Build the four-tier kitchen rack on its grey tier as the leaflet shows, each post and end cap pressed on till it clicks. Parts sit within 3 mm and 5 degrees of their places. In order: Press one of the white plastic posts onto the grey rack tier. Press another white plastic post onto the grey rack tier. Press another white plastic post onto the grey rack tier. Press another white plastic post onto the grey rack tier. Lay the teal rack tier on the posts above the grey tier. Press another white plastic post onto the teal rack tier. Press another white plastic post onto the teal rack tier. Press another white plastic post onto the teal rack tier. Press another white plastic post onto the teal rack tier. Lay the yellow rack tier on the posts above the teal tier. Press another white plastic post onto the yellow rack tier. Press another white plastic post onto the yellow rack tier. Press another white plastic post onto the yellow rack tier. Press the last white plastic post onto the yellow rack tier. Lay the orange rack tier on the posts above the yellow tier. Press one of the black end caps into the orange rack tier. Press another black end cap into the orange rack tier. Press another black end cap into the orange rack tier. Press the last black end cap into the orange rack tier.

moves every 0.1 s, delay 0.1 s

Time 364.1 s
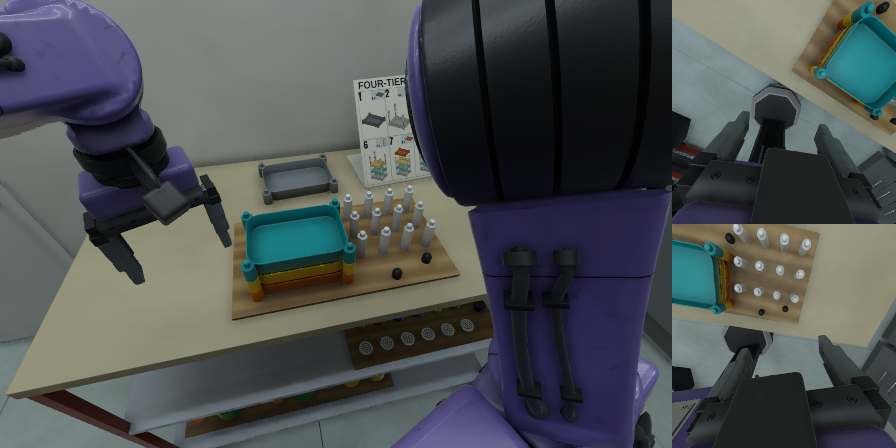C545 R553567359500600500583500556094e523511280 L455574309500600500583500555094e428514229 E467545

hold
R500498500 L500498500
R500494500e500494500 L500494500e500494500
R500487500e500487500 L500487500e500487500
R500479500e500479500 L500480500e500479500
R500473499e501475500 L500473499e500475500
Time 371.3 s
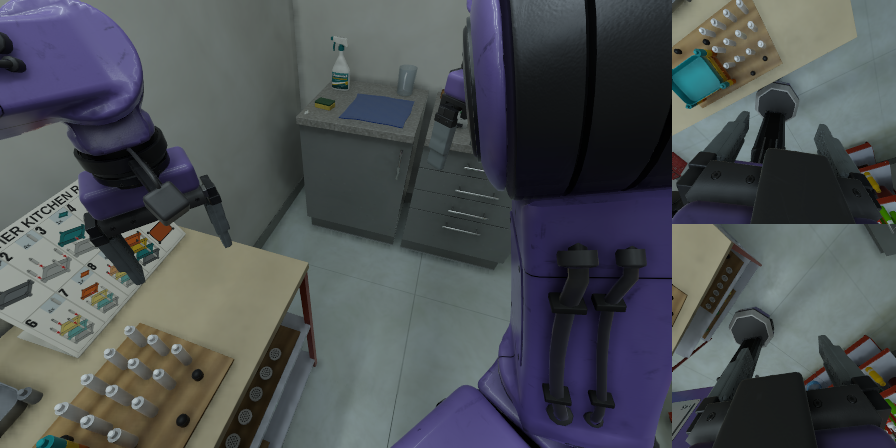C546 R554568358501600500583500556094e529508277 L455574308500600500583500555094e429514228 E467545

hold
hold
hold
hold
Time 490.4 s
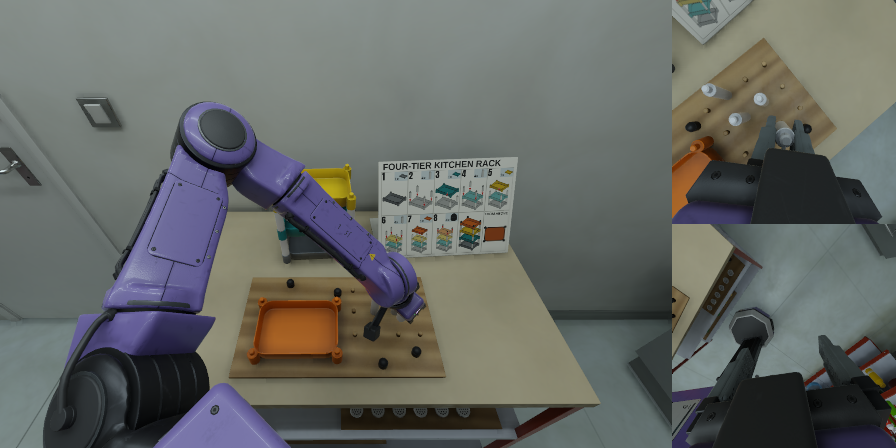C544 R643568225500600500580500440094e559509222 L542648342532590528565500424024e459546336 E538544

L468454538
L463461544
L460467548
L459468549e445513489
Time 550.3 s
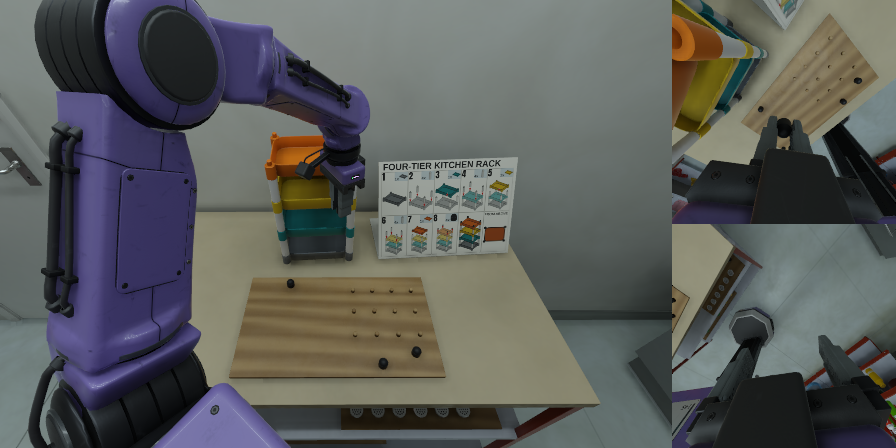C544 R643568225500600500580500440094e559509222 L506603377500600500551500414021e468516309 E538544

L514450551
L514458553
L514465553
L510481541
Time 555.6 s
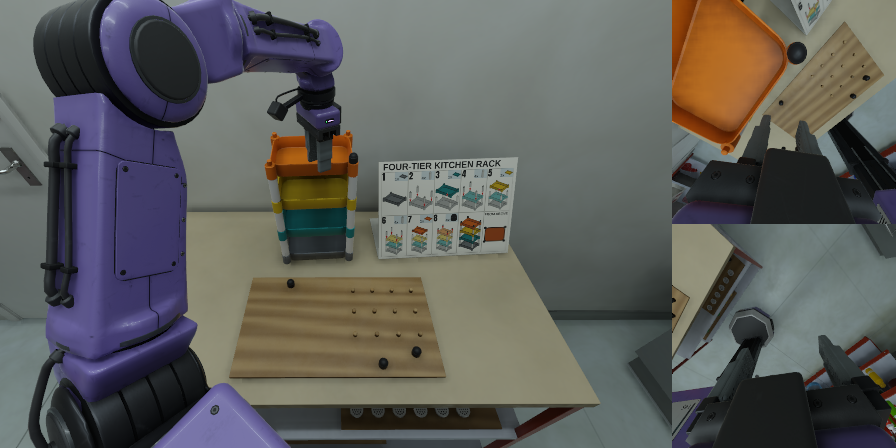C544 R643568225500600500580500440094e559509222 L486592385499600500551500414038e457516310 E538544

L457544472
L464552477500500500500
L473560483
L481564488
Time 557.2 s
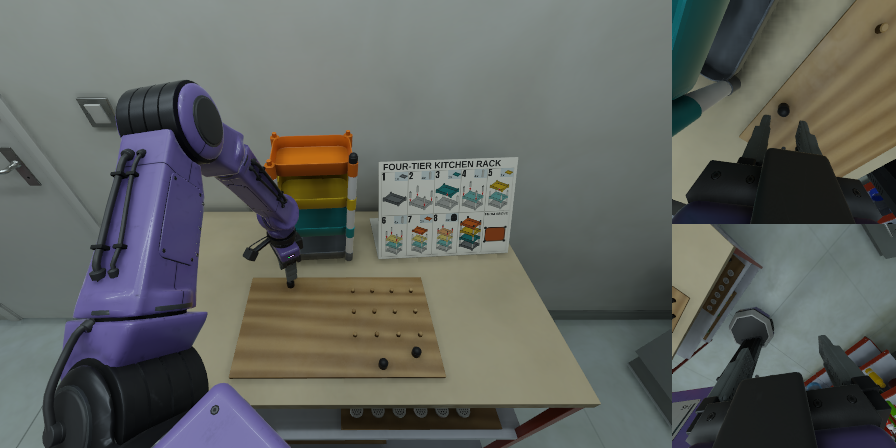C544 R643568224500600500580500440094e559509222 L470670374500600499551499414038e455542334 E538544

hold
hold
hold
L500506500
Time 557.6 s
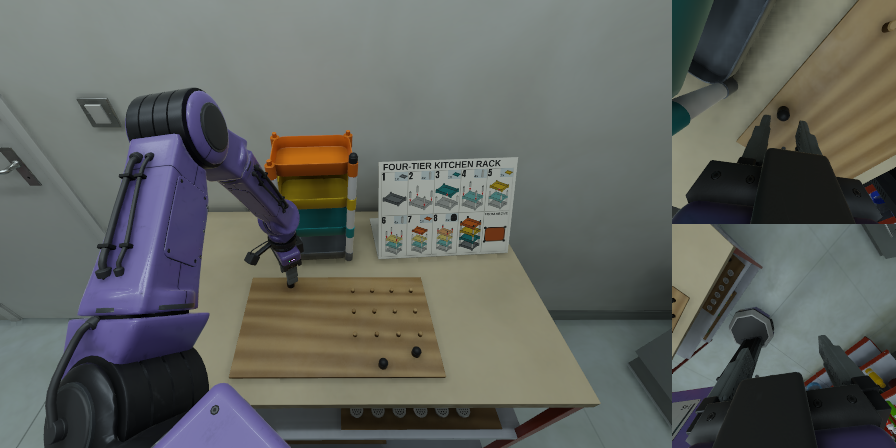C544 R643568225500600500580500440094e559509222 L470670374500600500551500414038e455543334 E538544

L500512500
L499521499
L499525500
L499524500
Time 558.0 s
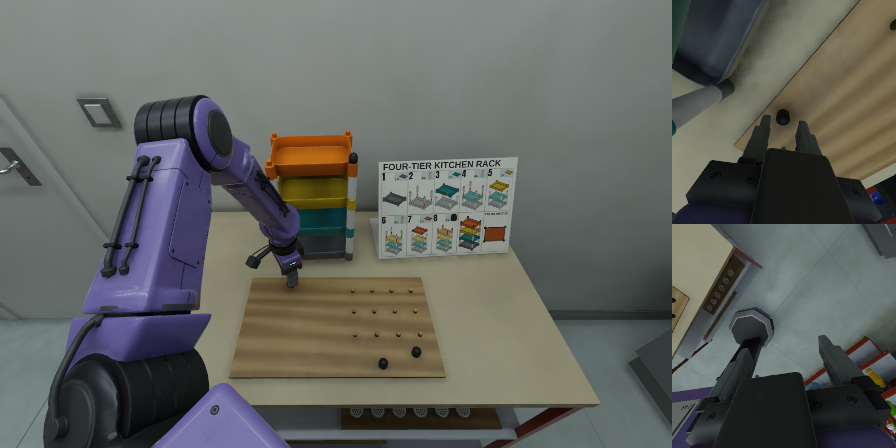C544 R643568225500600500580500440094e559509222 L470677374500600500551500414038e456547336 E538544

L500519500
L500511500
hold
hold
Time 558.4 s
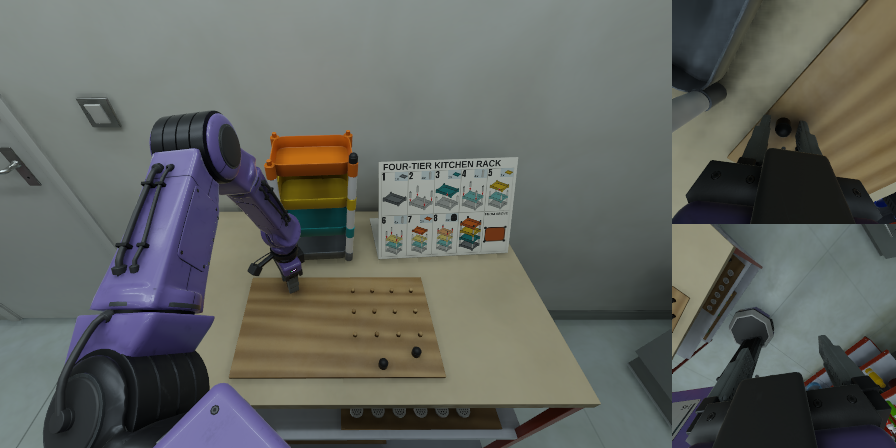C544 R643568224500600500580500440094e559509222 L470681374500600500551500414038e457551338 E538544

L500500500500500500462
hold
L500500500
hold
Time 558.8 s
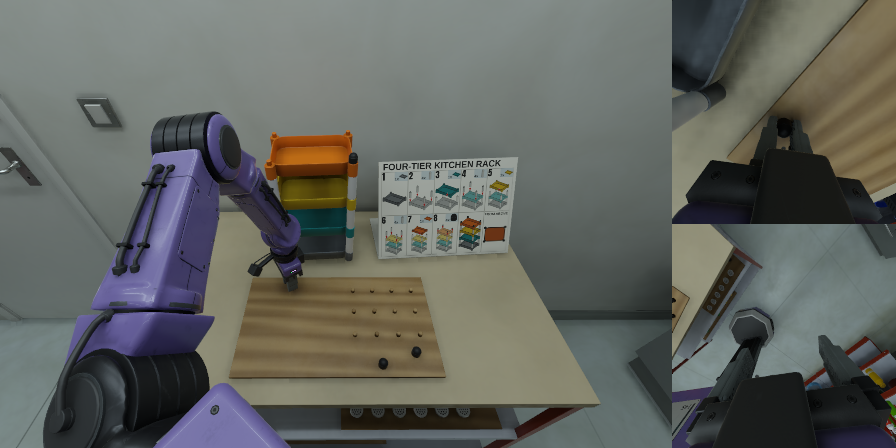C544 R643568225500600500580500440094e559509222 L470681374500600500551500414021e457551338 E538544

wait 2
L500493500
L500484500
L500467500
L500453499
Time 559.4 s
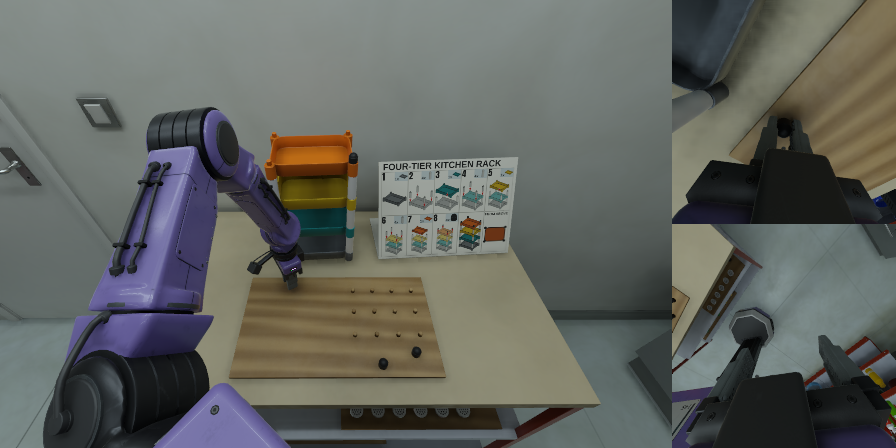C544 R643568224500600500580500440094e559509222 L470676374500600500551500414021e456547336 E538544

L500439500
L500433499
L500429500
L500429500
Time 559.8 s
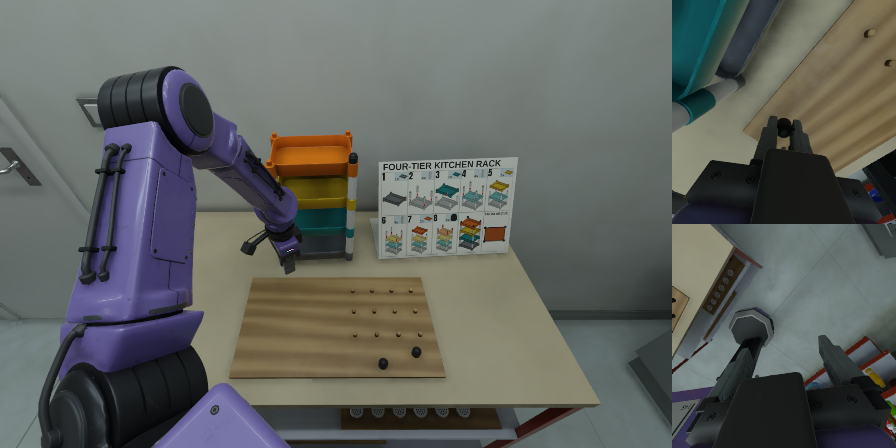C544 R643568225500600500580500440094e559509222 L470655374500600500551500414021e453532327 E538544

L500428500
L499429499
L499428500
L500429500e487475465
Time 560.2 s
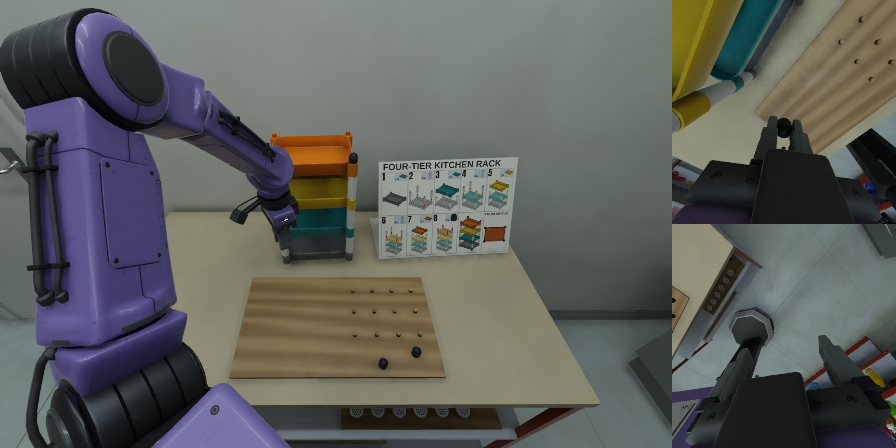C544 R643568225500600500580500440094e559509222 L470631374500600500551500414021e449520315 E538544

L500428501
L499429503
L497430510
L495433520
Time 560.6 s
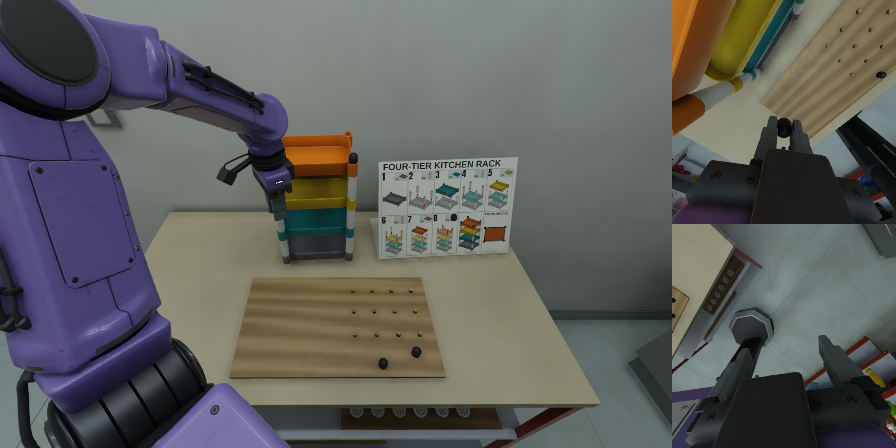C544 R643568225500600500580500440094e559509222 L469607376500600500551500414021e446514304 E538544

L492439532
L489446543
L487455551
L487466552
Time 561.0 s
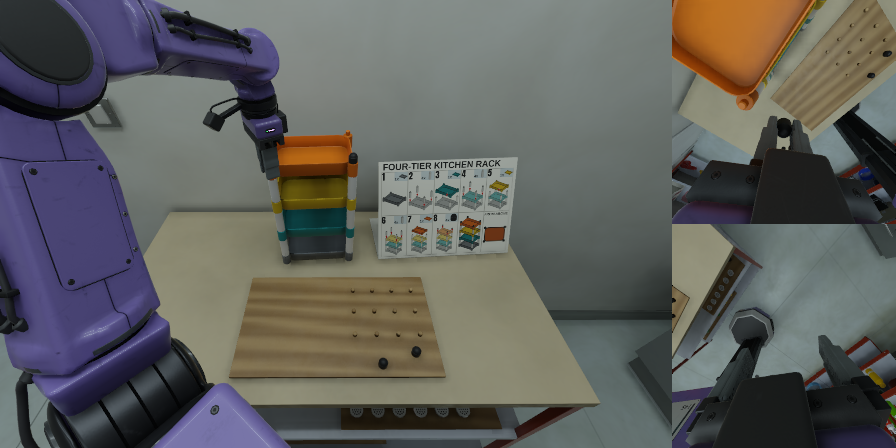C544 R643568225500600500580500440094e559509222 L466587388500600500551500414021e447516308 E538544

L490485540
L494503523
L498510509
hold
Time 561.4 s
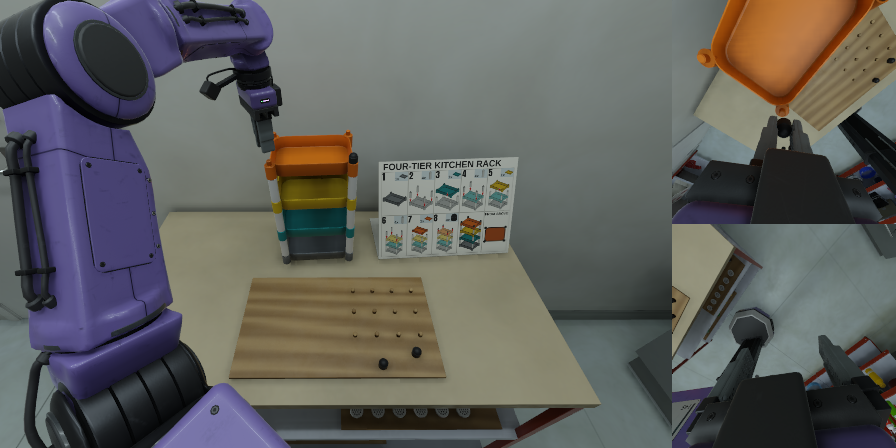C544 R643568224500600500580500440094e559509222 L463585398500600499551499414021e448521315 E538544

hold
hold
hold
L499507501
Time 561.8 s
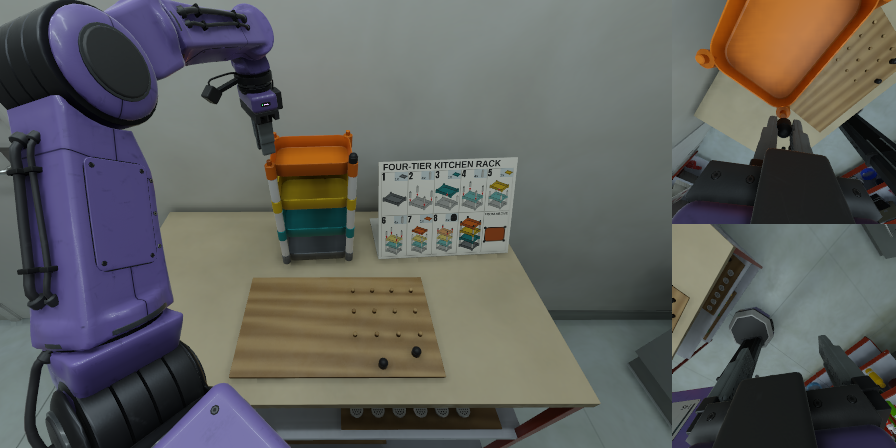C544 R643568225500600500580500440094e559509222 L463585398500600500551500414021e448521316 E538544

L499513500
L499518500
L500518500
L500517500
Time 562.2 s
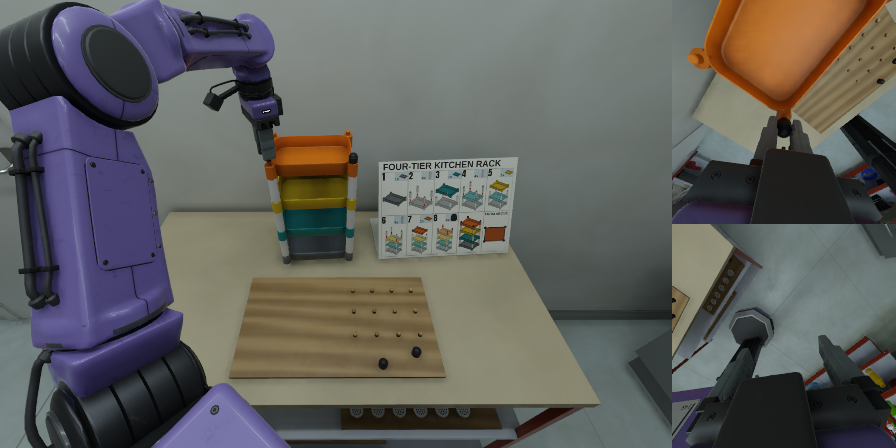C544 R643568225500600500580500440094e559509222 L463590398500600500551500414021e448522317 E538544

L500516500
L500515501
L500513501
L499511501
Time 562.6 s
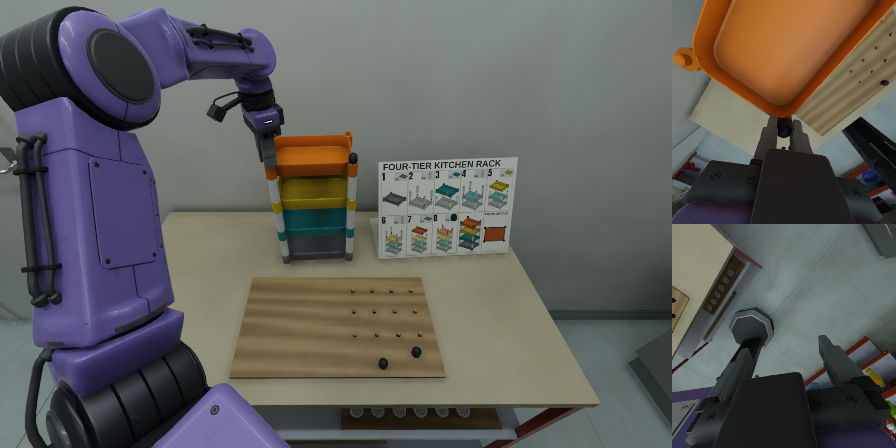C544 R643568225500600500580500440094e559509223 L463594399500600500551500414021e448523318 E538544

hold
hold
L499510503
hold
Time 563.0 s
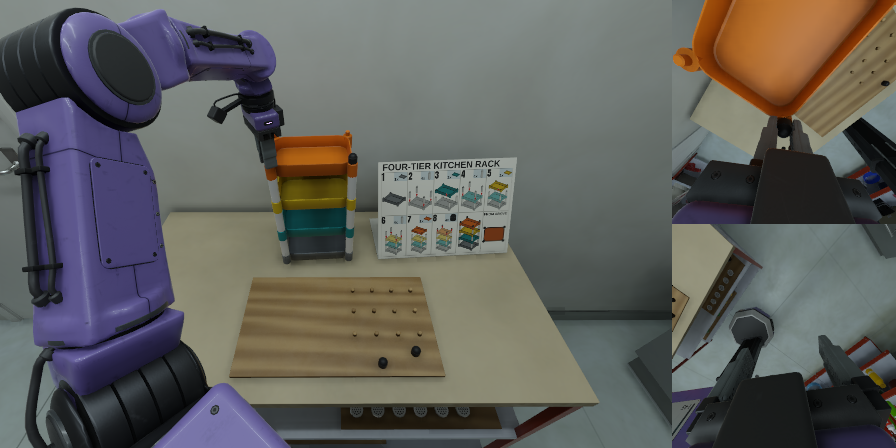C544 R643568225500600500580500440094e559509223 L463594399500600501551501414021e448523319 E538544

hold
L499504501
L500499500
L500497500
hold
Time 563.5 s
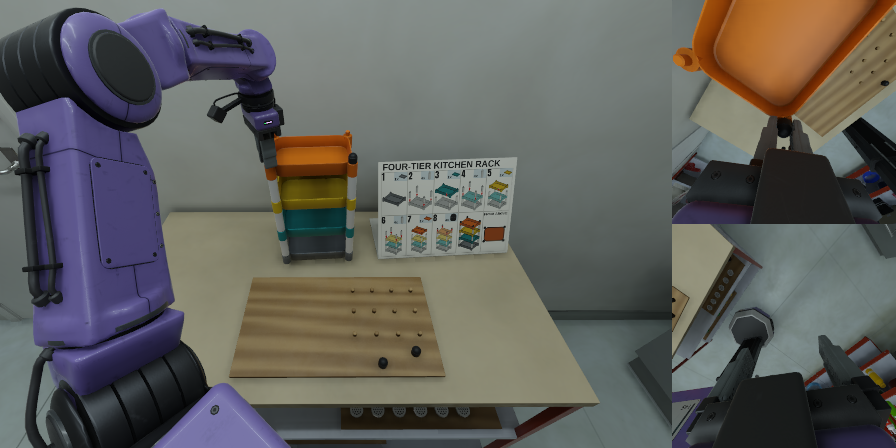C544 R643568225500600500580500440094e559509222 L463594398500600500551500414021e448522317 E538544

hold
hold
L500499499
hold
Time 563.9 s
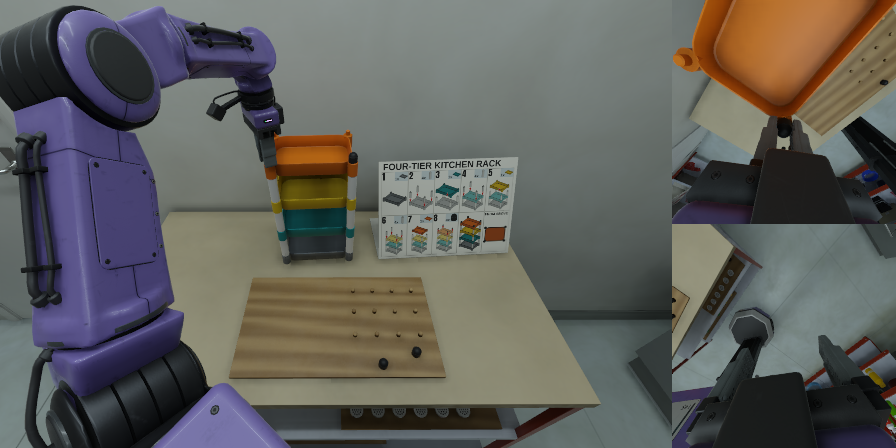C544 R643568225500600500580500440094e559509222 L463593398500600500551500414021e448522317 E538544

L500500500500500500500
L500501500
L500502500
L500503500
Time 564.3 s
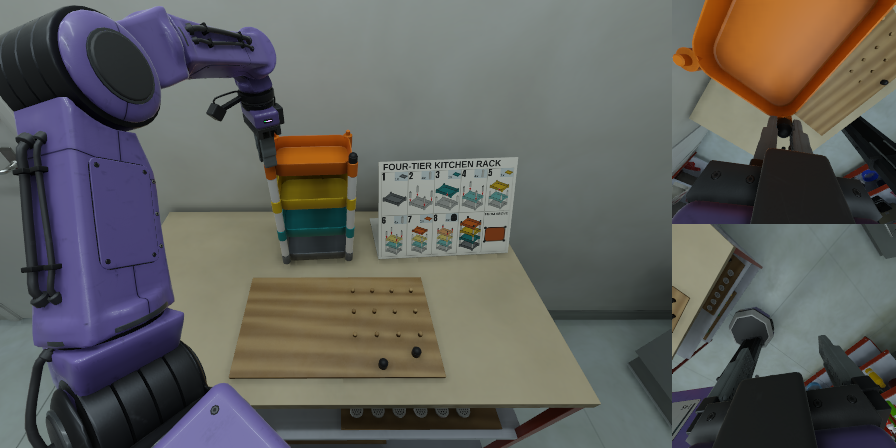C544 R643568224500600500580500440094e559509222 L463594398500600500551500414021e448522317 E538544

L500502500
L500501500500500500517
hold
hold
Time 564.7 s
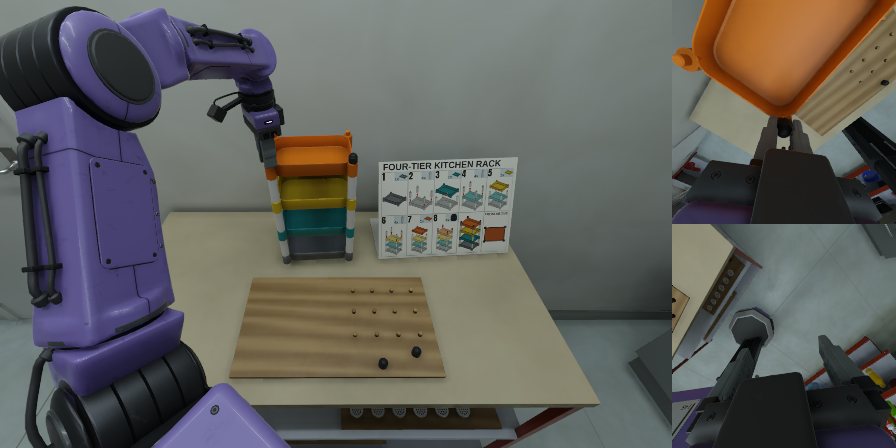C544 R643568225500600500580500440094e559509222 L463594398500600500551500414037e448522317 E538544

hold
L500495499
L500487499
L503474496500501500500
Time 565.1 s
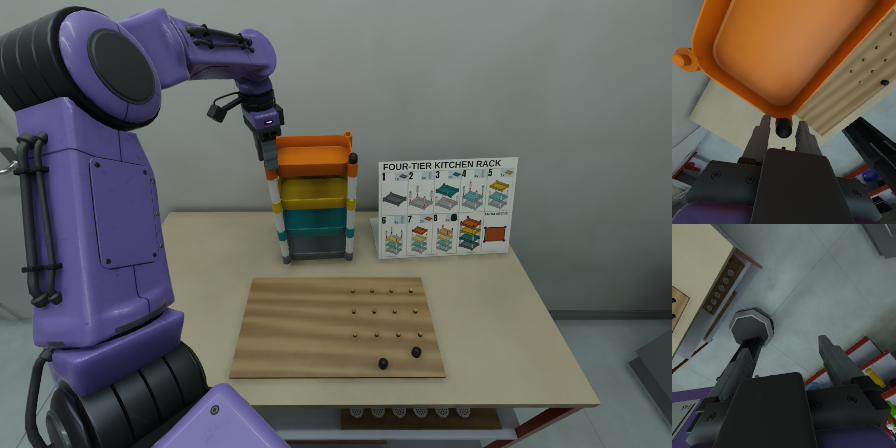C544 R643568225500600500580500440094e559509222 L463593398500600500551500414038e448522317 E538544

L508460491500504499500
L518464480499509497500
L529484467499513496500
L536511457499516495500
